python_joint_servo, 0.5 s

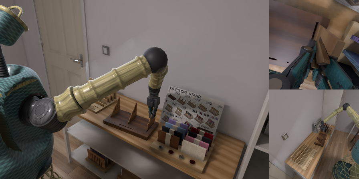R joints 130 43 17 97 -59 -50 -154, 736 -459 913, -3 -2 -100, -5 -100 3, 6. Torso joints 684. Base. Camera -430 -869 1744, 80 39 -45, 45 -89 3
arm.servo_j([2.261, 0.750, 0.288, 1.694, -1.038, -0.877, -2.680])
arm.gripper.move(0.006)
torso.move(0.684)
base.move(0.000, 0.000, 0.000)

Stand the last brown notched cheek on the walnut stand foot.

arm.servo_j([2.240, 0.741, 0.290, 1.692, -1.041, -0.858, -2.671])
arm.gripper.move(0.000)
